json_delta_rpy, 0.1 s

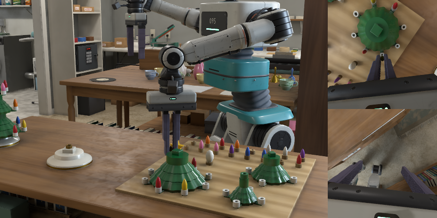R 404 -176 1032, 0 0 -100, 0 -100 0, 128. L 515 445 827, 0 0 -100, 98 -22 0, 12. Base. Camera 955 1465 1203, -37 -90 -23, -92 38 0

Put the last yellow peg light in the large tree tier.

{"left": {"position": {"x": -0.2, "y": -0.8, "z": -6.0}, "grip": 0.06}}
